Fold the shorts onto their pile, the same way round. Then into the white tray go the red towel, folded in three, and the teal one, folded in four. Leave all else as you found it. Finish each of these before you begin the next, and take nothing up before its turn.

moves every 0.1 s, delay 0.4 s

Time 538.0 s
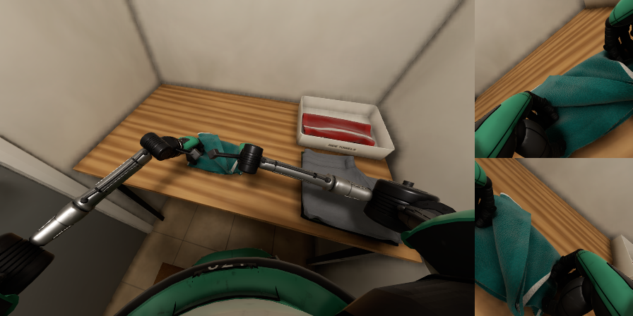C553 R503625341495600506512495599030t515526624i521570625m504571625r487568621l473570609e578581285 L458625348506600504470506405029t515473624i521430625m504428625r488430622l472428609e392581257 E493549

R499506502t499498501r500497500l500497500 Lt499503501i500501500m500502500r500503500l500503500
Rt499497501i500499500r500497500l500497500 Lt499504502i500500501r500503500
Rt499496501m500498500 Lt499506502i500499501m500501501l500502500
Rt499496502i500501501 L499507500r500501500l500501500
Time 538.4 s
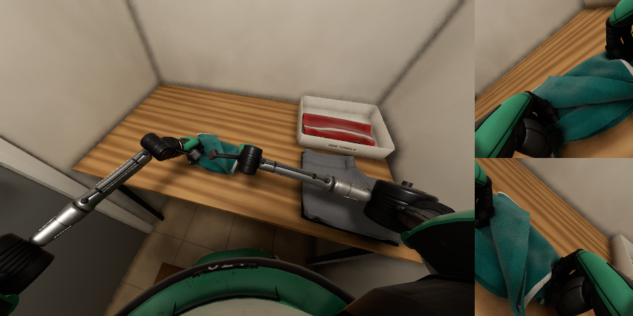C553 R503626341496600506513494599012t516539621i521563624m504567624r487565621l473567609e578581284 L458625348506600504470506405010t517460621i521436624m504433624r488435622l472433609e392581256 E493549

R498507501t499494502i500502501m500499501r500502500l500502500 L499508500t499507502i500498501m500500501r500499500l500498500
Rt499493502i500503501m500501501 Lm500499500l500498500
R499507501t500501500i500499500m500499500r500499500l500499500 Lt499509503i500499501m500501501r500498500l500497500
R499507501t500509498i500495499m500496499 L498507500t499507502r500501500l500501500
Rt501518494i499490497m500493498 Lt500496499i500504499m500502500r500504500l500504500
Rt502520492i499489496r500499500 Lt501485495i500509497m500505498l500505500
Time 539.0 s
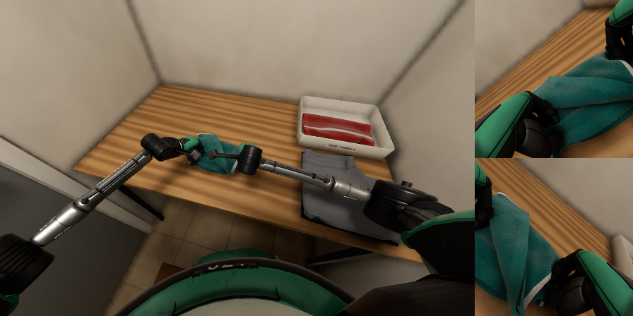C553 R503626341496600507513494599014t516536622i521563625m504567625r487563621l472565609e577581284 L458625348507600505470506405014t516464622i521436625m504434625r488436622l472435609e392582257 E493549

R499506501t501515494i500490497m501493498r500498500l500498500 Lt502481494i500511497m500506498
Rt502519491i500488496m501492497 Lt503476489i499514495m500507497
R499507501t502520491i500487496 L499507501t502476489i499515495m500508498r500502500l500501500
Rt503527485i499483493m500490496r500499500l500499500 Lt503471485i499518493m500510497l500501500
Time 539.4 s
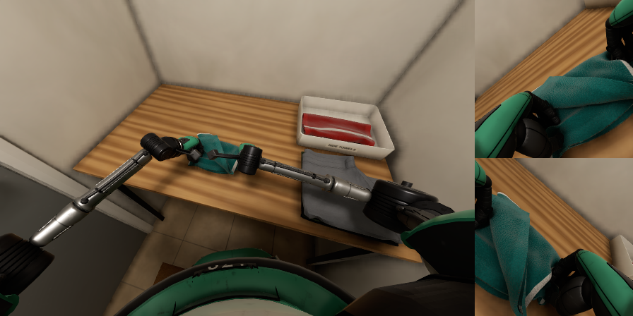C553 R503626341496600507513494599008t516540622i521562624m504565625r488561621l472563609e577581284 L458625348507600504470506405013t516465623i521438625m504435625r487438622l472436609e392581256 E493549

Rt504528484i499481493m500489497 Lt503470484i499519493r500502500l500501500
Rt504528484r500499500l500499500 L498508501t503469483i499520492m501511496r500503500l500502500
Rt504529483i499480492r500499500l500499500 Lt504469482i499521491m501511496l500502500
Rt504530483i498480492m501488496r500498500l500498500 Li499522491m501511496r500503500l500502500
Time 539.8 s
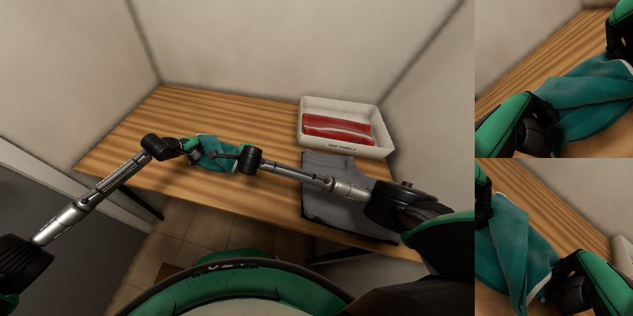C553 R503626341496600507513494599005t516542621i521561624m504564624r488560621l472561609e577581284 L458625348507600504470506405006t517459622i521440625m504437624r487440622l472439609e392582256 E493549

L498507501t504469482m501511496
Ri498479492r500498500 Ll500501500
Rt504530482m500488495l500499500 Ll500501500
Ri500478491l500499500 L497508501t506468481i504523491m500510496
Rt505531482r500499500l500499500
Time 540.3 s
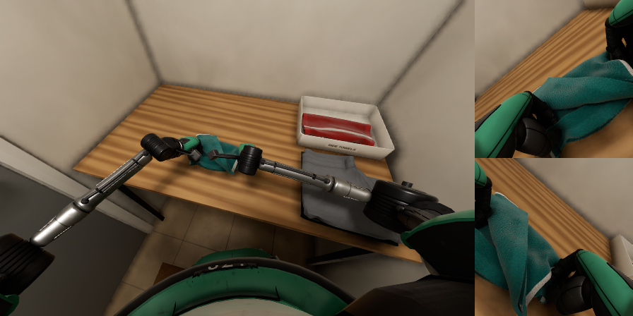C553 R503626341495600507513494599004t516543621i521561625m504562625r488558621l472559609e577581284 L458625348507600505469506405004t515458622i517439625m504439624r487443622l472441609e392582257 E493549

Rm501488495 Lr500501500l500501500
Rl500499500 Lm501510496r500502500
R498506502
hold
R498507502
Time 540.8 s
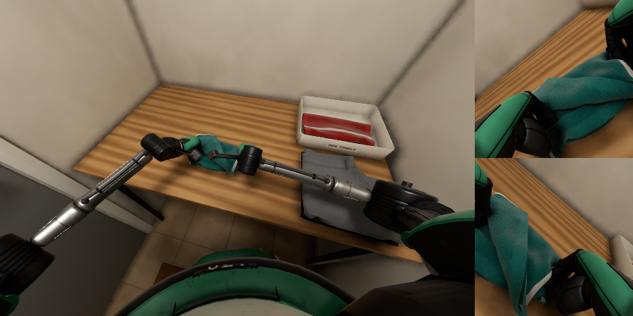C553 R503626341495600507513494599003t517543622i523560625m504562625r488556621l472558609e577581284 L458625348507600505469506405003t515458622i516440625m503440624r487444622l472442609e392582257 E493549

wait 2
R498502500499499500500 L497503500
R498496500 L497498499
R498489499500499500500m500487495r500499500 L497490499499499499500t506467481m501511496
R498480499501499500500 L497482499500499499500
R498475499502499500500t503532482 L497475499501499499500i504524491
R499472500502499500500i496478491l500499500 L498472499501500499500l500501500
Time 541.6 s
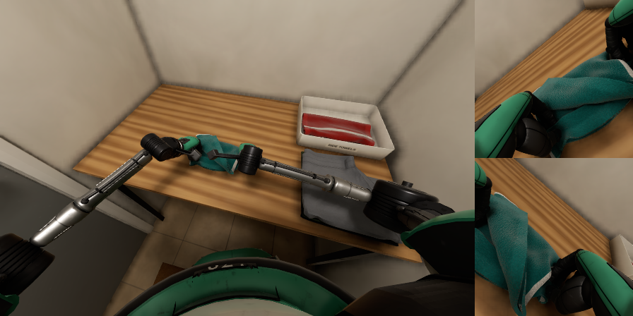C553 R503625341495600506512494599003t518543622i524560625m505562625r488555621l472557609e578581284 L458625348507600504469506405003t515458622i516440625m504440624r487445622l472443609e392581256 E493549

R500470502502499500500 L499471502502500498500i504524490
R500470504503499500500t502532481r500499500e519486500 L499472504502499498500t506466481r500501499
R500471506503500500500t501533480m501487494l500499500e519485501 L500471506502499499500m500511495
R501471508503500500500i489481492 L502471507503500499500t503466480i499525489r500501500l500501500
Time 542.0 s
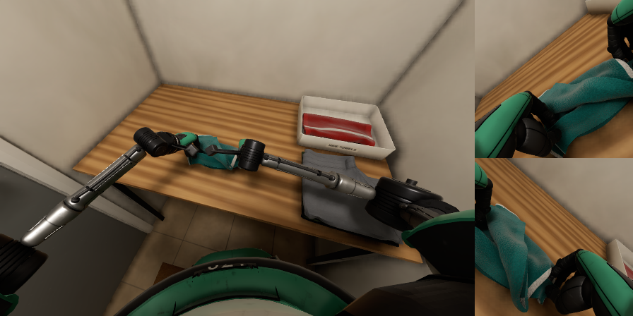C553 R502617340495600508511493599002t518543622i524560625m504561625r488555621l472557609e579579285 L458617346508600505471507405003t515458622i516440625m504441625r487445622l472443609e390580256 E493549

R502471509504500500500 L503471508504500498500r500501500
R503472510504500500500i492479491 L503471509504500498500t503465480
R503472511504500500500i499476489m500488495r500499500 L503472509503499499500
R504473512504500499500t505531481 L503473510504499499500
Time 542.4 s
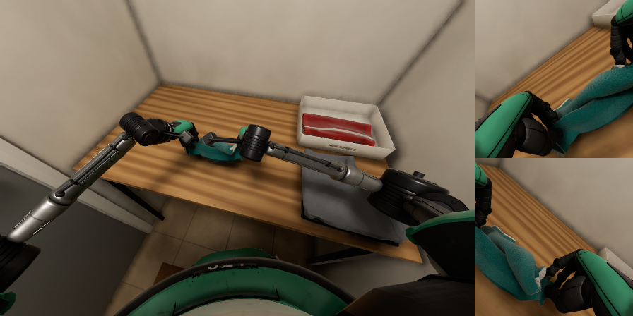C553 R503603341495599512510488599001t520543622i531557625m504561625r488554621l472556609e580576288 L458603347510599509472511405003t518458623i521440626m504441625r487446621l472444609e389577258 E493549

R504473512504500499500 L503473511504500498500r500501500
R504473511504501500500 L504473511503500498500m501512495l500501500
R504473512504501500500e519485498 L504474511503499499500
R505473513504500500500 L505474511504499499500
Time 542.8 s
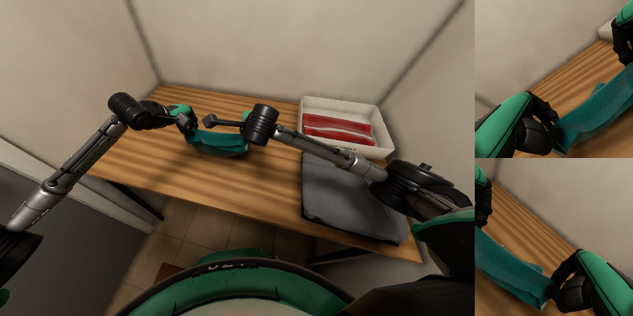C553 R505590344495598518509482598000t515545622i516560626m504559624r488553621l472555609e580572292 L460590351512598514473517405002t518458623i522439626m503441625r487447621l472445609e390575262 E493549

R506474514503500500500 L506474512504500499500i498527488
R506475514503500499500 L507475513503500499500
R507474515504500499500 L507475514503499499500
R508475515504500500500 L508475514504499499500
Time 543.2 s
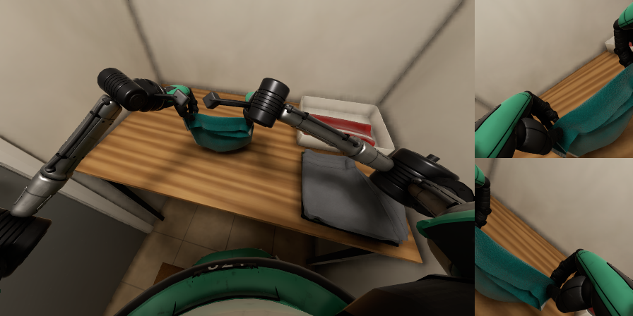C553 R507577349495597524510476597000t516545622i518560626m504559625r488553621l472555609e580567295 L462577355514597520474523406002t518457623i522439626m503441625r487448621l472446609e392573267 E493549

R509475516504500500500 L509475515504499499500
R509475517504500500500 L508476515504499499500
R508478516503500500500 L508479514503500499500
R507482514503500500500 L507483513503500499500e516487520
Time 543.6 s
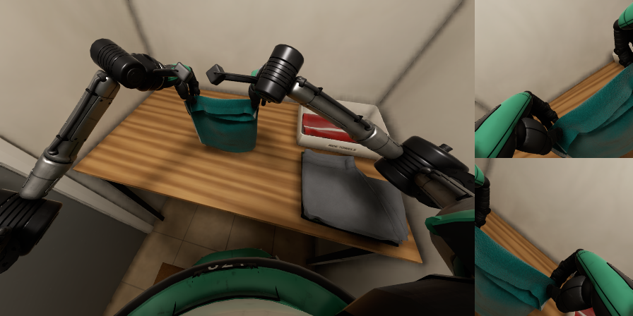C553 R511565354496595530509471595000t516545622i518560626m504559625r488553621l472555609e580562298 L466565360515596525475528407002t518457623i520439626m503441625r487448621l472446609e396570274 E493549

R505487512e522491490 L505487510
R503491509 L503491507501499499500
R501496505501500500500 L501496505
hold
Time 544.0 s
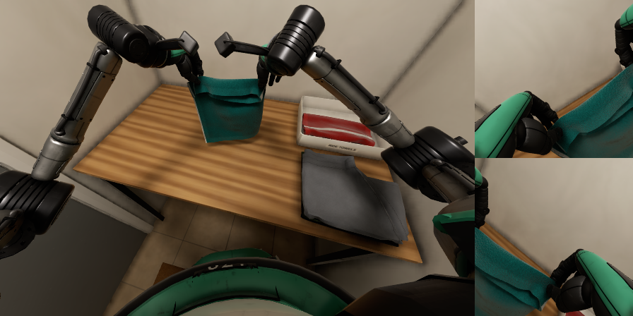C553 R515554361496594535509466593000t516545621i518560626m504559625r488553621l472555609e581558299 L470554366516594531476534409002t518457623i520439626m503441625r487448621l472446609e401566281 E493549

R498502502
hold
hold
hold
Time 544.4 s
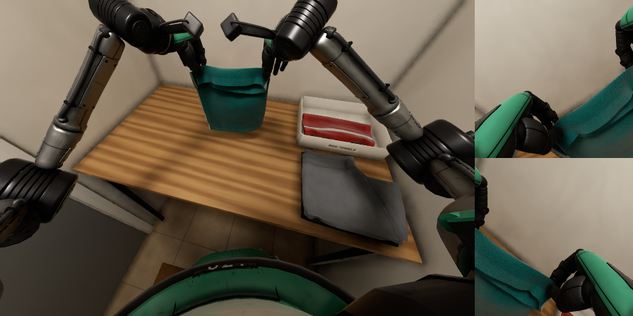C553 R517549364497593537508463593000t516546621i518560626m504559625r488553621l472555609e582555300 L472550369516593533477536409002t518457623i520439626m503441626r487448621l472446609e403563285 E493549

hold
hold
hold
hold
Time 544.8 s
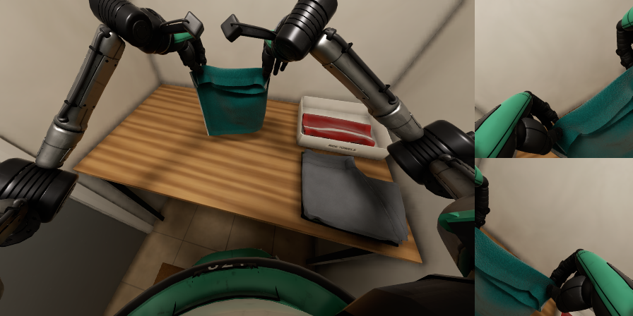C553 R517549364497593537508463593000t516546621i518560626m504559625r488553621l472555609e583555300 L472550369516593533477536410002t518457623i520439626m503441626r487448621l472446609e403563285 E493549

hold
hold
hold
hold
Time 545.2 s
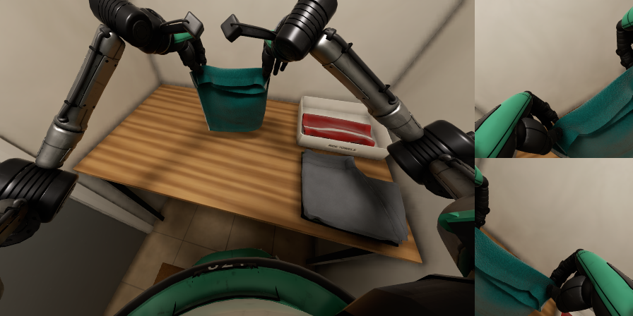C553 R517549364497593537508463593000t516546621i518560626m504559625r488553621l472555609e583555300 L472550369516593533477536410002t518457623i520439626m503441626r487448621l472446609e403563285 E493549

hold
hold
hold
hold
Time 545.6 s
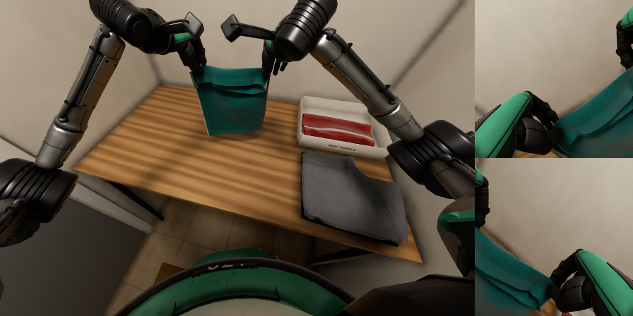C553 R517549364497593537508463593000t516546621i518560626m504559625r488553621l472555609e583555300 L472550369516593533477536410002t518457623i520439626m503441626r487448621l472446609e403563285 E493549

hold
hold
hold
hold
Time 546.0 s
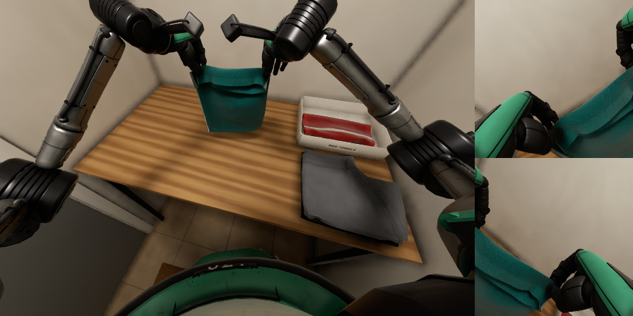C553 R517549364497593537508463593000t516546621i518560626m504559625r488553621l472555609e583555300 L472550369516593533477536410002t518457623i520439626m503441626r487448621l472446609e403563285 E493549

hold
hold
hold
hold
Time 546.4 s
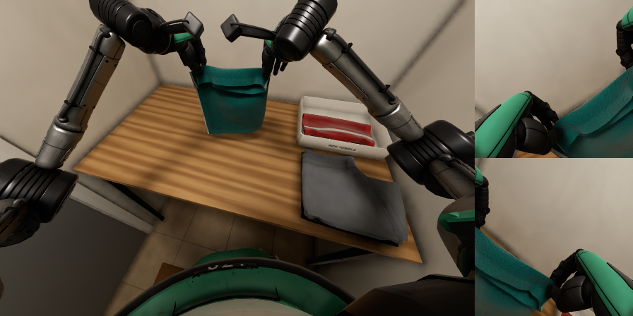C553 R517549364497593537508463593000t516546621i518560626m504559625r488553621l472555609e583555300 L472550369516593533477536410002t518457623i520439626m503441626r487448621l472446609e403563285 E493549

hold
hold
hold
R499500506 L499501504501500500500
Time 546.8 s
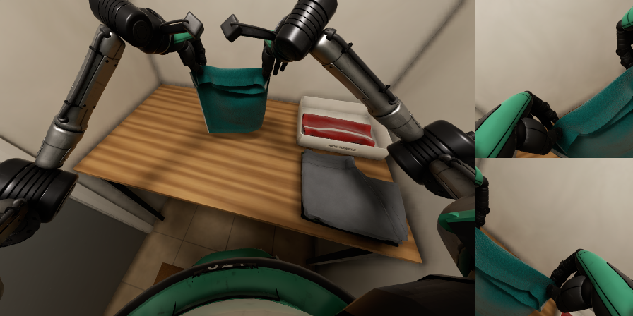C553 R517549364497593537508463593000t516546621i518560626m504559625r488553621l472555609e583555300 L472550369516593533477536410002t518457623i520439626m503441626r487448621l472446609e403563285 E493549

R500498511501499501500 L500499507501499500500
R501496516 L501497512501498499500
R502494521502498500500 L501495515502497499500
R502493525502497500500 L501493518503496500500t503466480
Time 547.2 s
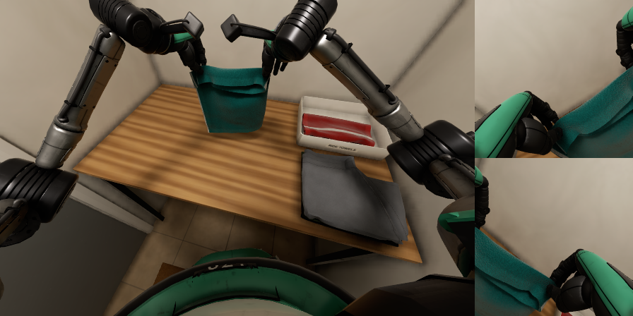C553 R517549364497593537508463593000t516546621i518560626m504559625r488553621l472555609e583555300 L472549370516593533477536410002t518457623i520439626m503441626r487448621l472446609e403563285 E493549

R502492527502496501500 L502492520503496500500
R503491529503496501500 L502492520503496499500
R503492529503496500500 L502493520503495499500
R502493529503496500500 L502493520503495500500r500501500
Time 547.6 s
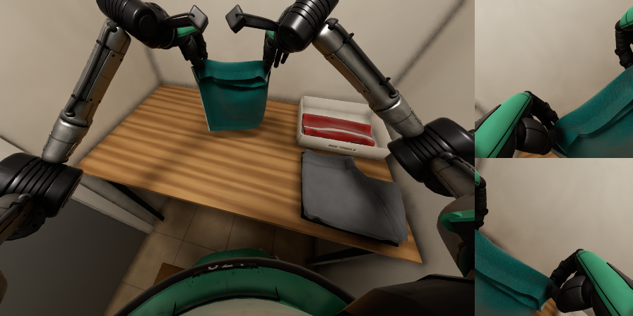C553 R519547371495592539506461592000t516546621i518561626m504559625r488553621l472555609e582555301 L473547374516592536481539410002t518457623i520438626m503441626r487448621l472446609e405562287 E493549

R501492529503495501500 L502493521503495500500
R501492529503495501500 L501493521503495500500
R501493529503496501500 L500493520503495500500
R501494529503496501500e512495496 L501494519503495499500
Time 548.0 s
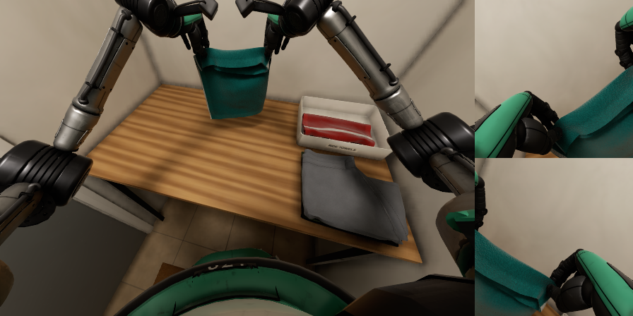C553 R520543382493591542500458591000t517546621i518561626m504559625r488553621l472555609e581553302 L475543383514590541487543411002t517457622i520438627m503441626r487448622l472446609e410559291 E493549

R500494529503495501500 L501494520503494499500
R500495530503495501500 L501495520502494500500m502513494
R499494530503495501500 L501494520502494500500
R499494530503495501500 L500495520503494500500
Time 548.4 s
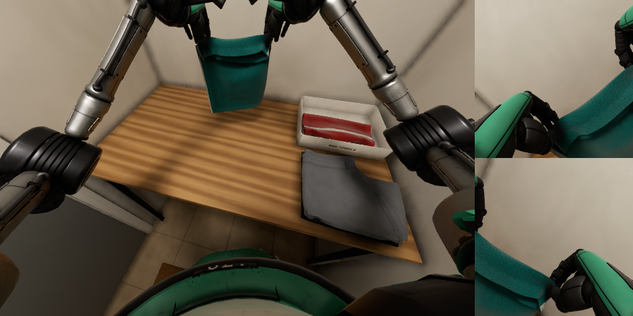C553 R521539394489589545494455589000t517546621i518561626m504559625r488553621l472555609e579551304 L476539391511588546493547412002t517457622i520438627m503441626r487448622l472446609e415555294 E493549

R498495530503494501500 L499495520503494500500
R497495530503494501500 L499495519503494500500
R497495530503495501500 L500496519503494500500
R496495530503495501500l500499500 L499496520502494500500
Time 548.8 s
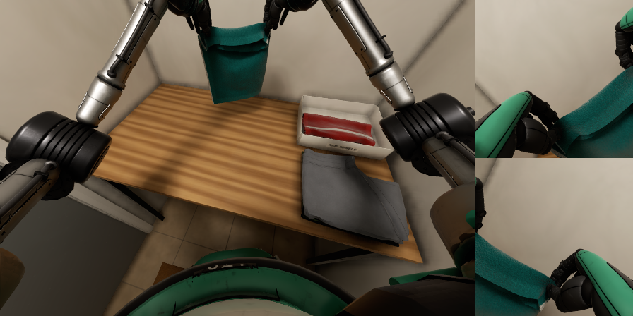C553 R521535406484587547488451586000t517546621i518561626m504559625r488553621l472555609e575547307 L477535399507587549501549413002t517456622i521438627m504441626r487448622l472446609e422550298 E493549

R496496530503494501500 L499496520502494500500
R496497529502494501500 L499497518502494501500t504466480
R496497526502495501500 L499498515502494501500e520479503
R496498520502497500500 L498498512502496500500e515480502
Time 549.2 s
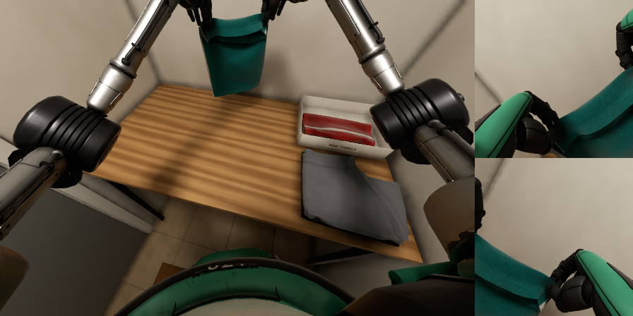C553 R521532418480585549481448583000t517546621i518561626m504559625r488553621l472555609e569543310 L477532408503584553509553416002t517456622i521438627m505440626r487448622l472446609e428545300 E493549

R496499515501498500500 L497499508502497500500e512486501
R497500510 L498500504
hold
R498501504501500500500 L499502502
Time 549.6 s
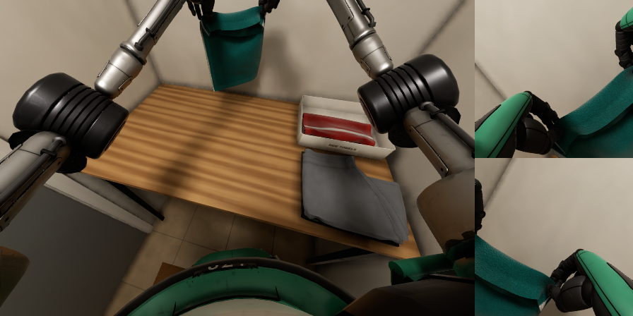C553 R520530428475583549475445580000t517546621i518561626m504558625r488553621l472554609e559536313 L477530415497583556515555418002t517456622i521438627m505440626r487448622l472446609e434538302 E493549

hold
hold
hold
hold
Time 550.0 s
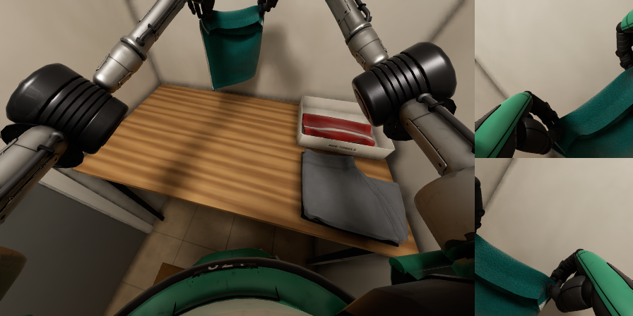C553 R520530431474583550474445579000t518546621i518561626m504558625r488553621l472554609e555532314 L477530416496582557517556419002t517456622i521438627m505440626r487448622l472446609e435535302 E493549

hold
R498501504
hold
hold
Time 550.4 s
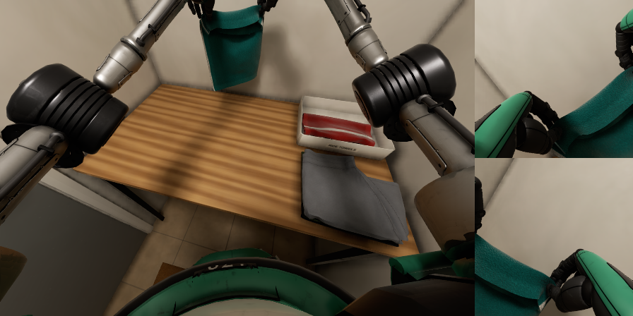C553 R519530431474583550474444579000t518546621i518561626m504558625r488553621l472554609e556533314 L477530416496582557517556419002t517456622i521438627m505440626r487448622l472446609e435535302 E493549

hold
hold
hold
hold
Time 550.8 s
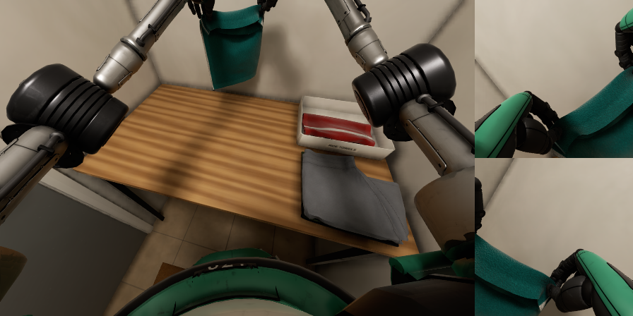C553 R519530431474583550474444579000t518546621i518561626m504558625r488553621l472554609e555533314 L477530416496582557517556419002t517456622i521438627m505440626r487448622l472446609e435535302 E493549

hold
hold
hold
hold
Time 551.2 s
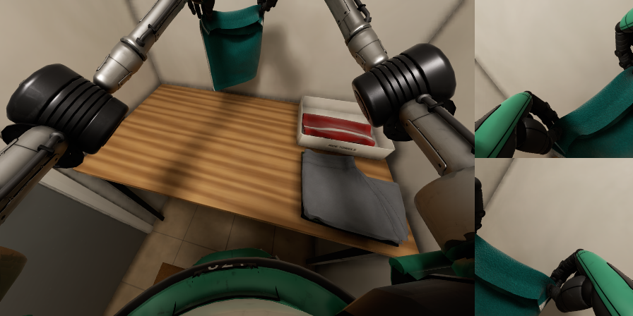C553 R519530431474583550474444579000t518546621i518561626m504558625r488553621l472554609e555533314 L477530416496582557517556419002t517456622i521438627m505440626r487448622l472446609e435535302 E493549

hold
hold
hold
hold
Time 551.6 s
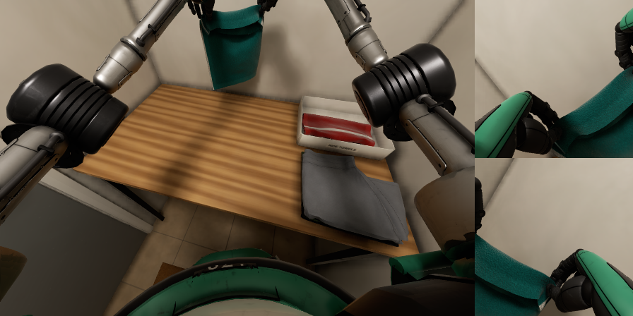C553 R519530431474583550474444579000t518546621i518561626m504558625r488553621l472554609e555533314 L477530416496582557517556419002t517456622i521438627m505440626r487448622l472446609e435535302 E493549

hold
hold
hold
hold
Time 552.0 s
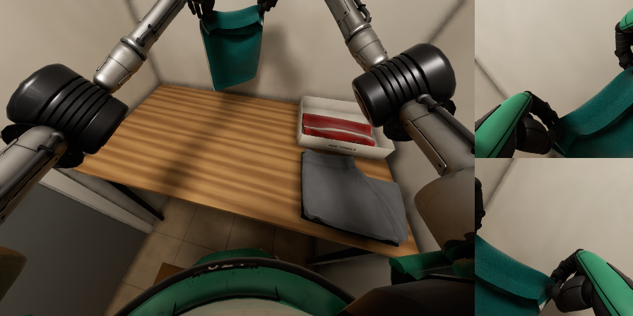C553 R519530431474583550474444579000t518546621i518561626m504558625r488553621l472554609e555533314 L477530416496582557517556419002t517456622i521438627m505440626r487448622l472446609e435535302 E493549

hold
B500500499
B501499492
B503498479
B505498465
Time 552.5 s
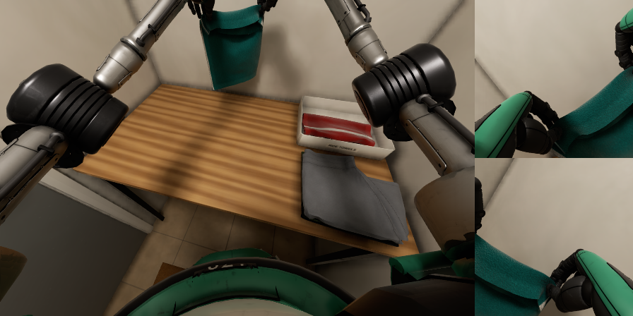C553 R519530431474583550474444579000t518546621i518561626m504558625r488553621l472554609e555533314 L477530416496582557517556419002t517456622i521438627m505440626r487448622l472446609e435535302 E493549

R501502505 B507497453
B508495443
B509494434
B509495429
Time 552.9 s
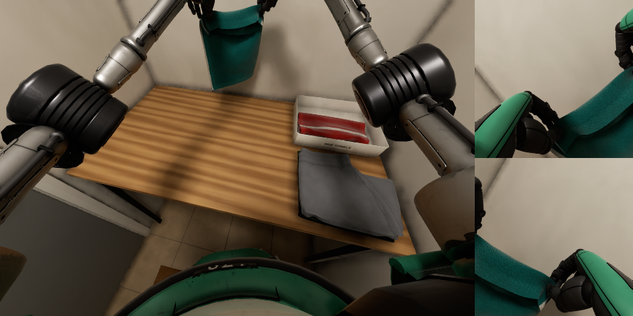C553 R519530431474583550474444579000t517546621i518561626m504558625r488553621l472554609e555533315 L477530416497582557517556419002t517456622i521438627m505440626r487448622l472446609e435535301 E493549

B509496427
R515496494 B510494425
B510492427
B509493432
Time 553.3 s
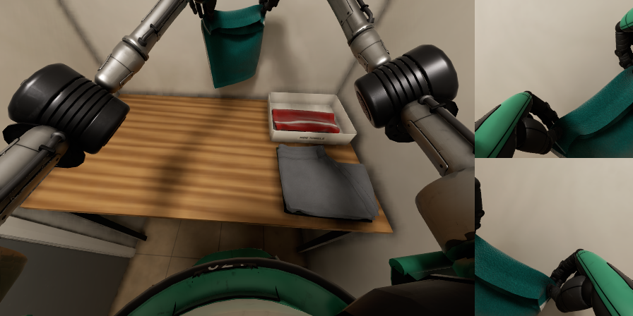C553 R522530430475583550473445579000t517546621i518561626m504559625r488553621l472554609e560532313 L479531415497583556517556419002t517456622i521438627m505440626r487448622l472446609e440534298 E493549

B508495441
B507497452
L494499499500500499500 B506498464
R500498498 B504499476
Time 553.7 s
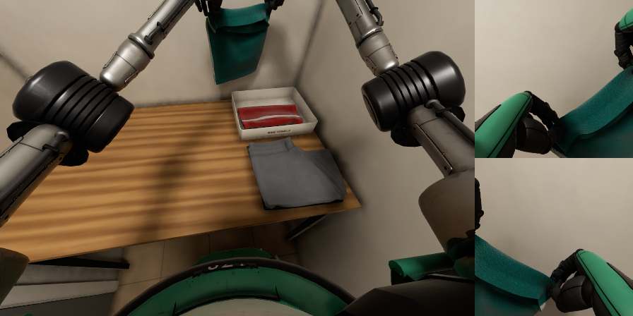C553 R525529429474582550474444579000t517546621i518561626m504559625r488553621l472554609e562534312 L483530414496582557516556419002t518456622i520438627m505441626r487448622l472446609e440534298 E493549

hold
L500499499
hold
hold
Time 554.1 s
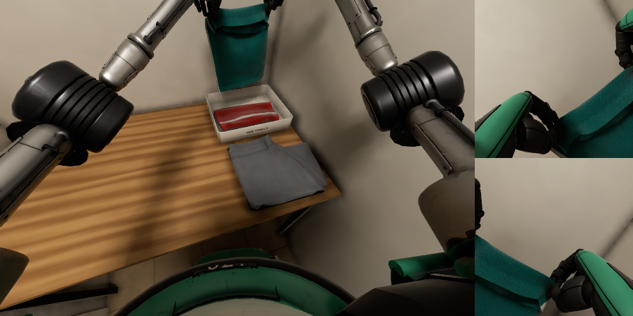C554 R525530429474583550474444579000t517546621i518561626m504559625r488553621l472554609e565534311 L482530414497583556517556419002t518456622i520438627m505441626r487448622l472446609e443534299 E493549

hold
hold
hold
hold
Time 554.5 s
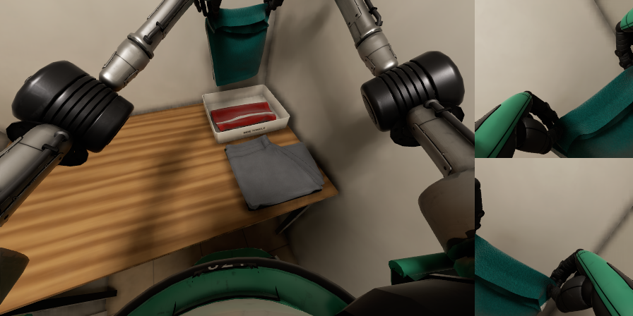C553 R525529429474583550474444579000t516546621i518561626m504559625r488553621l472554609e566534311 L482530414497583556517556419002t518456622i520438627m505441626r487448622l472446609e444534300 E493549

hold
hold
hold
hold
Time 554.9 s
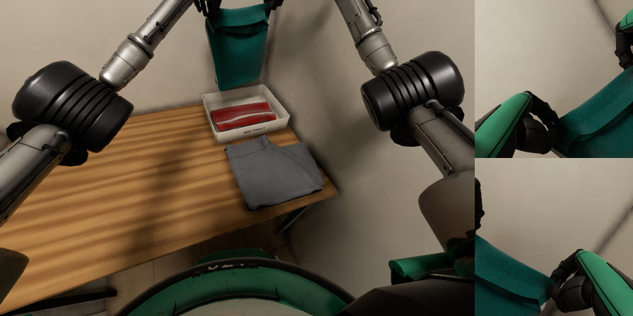C554 R525530429474583550474444579000t516546621i518561626m504559625r488553621l472554609e566534311 L482530414497583556517556419002t518456622i520438627m505441626r487448622l472446609e443534300 E493549

hold
hold
hold
hold
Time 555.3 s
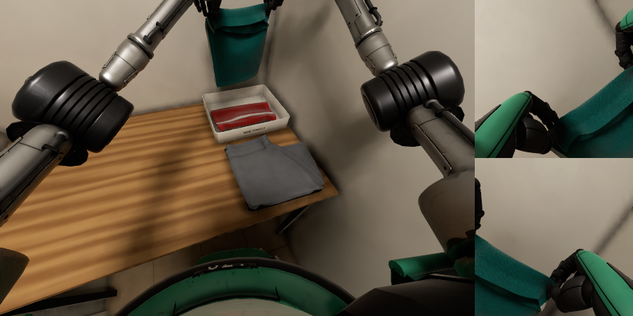C554 R525530429474583550474444579000t516546621i518561626m504559625r488553621l472554609e566534311 L482530414497583556517556419002t518456622i520438627m505441626r487448622l472446609e444534300 E493549

hold
hold
hold
hold
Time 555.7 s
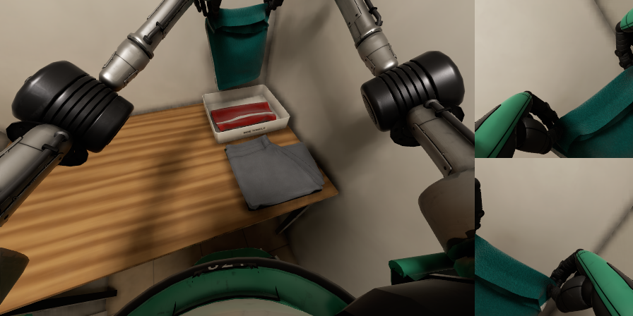C554 R525530429474583550474444579000t516546621i518561626m504559625r488553621l472554609e566534311 L482530414497583556517556419002t518456622i520438627m505441626r487448622l472446609e444534300 E493549

hold
hold
hold
hold
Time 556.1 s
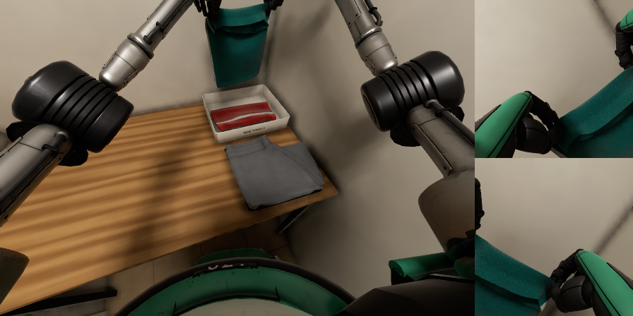C554 R525530429474583550474444579000t516546621i518561626m504559625r488553621l472554609e566534311 L482530414497583556517556419002t518456622i520438627m505441626r487448622l472446609e444534300 E493549

hold
hold
hold
hold
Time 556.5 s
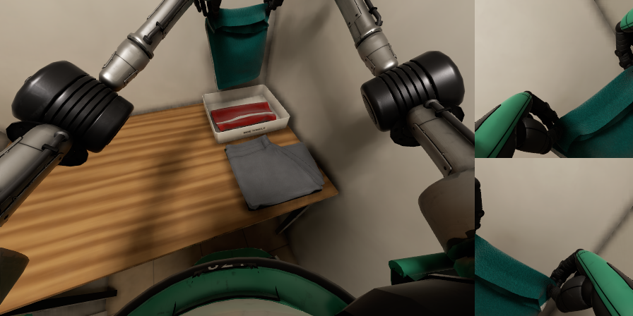C554 R525530429474583550474444579000t516546621i518561626m504559625r488553621l472554609e566534311 L482530414497583556517556419002t518456622i520438627m505441626r487448622l472446609e444534300 E493549

hold
hold
hold
Re494505501
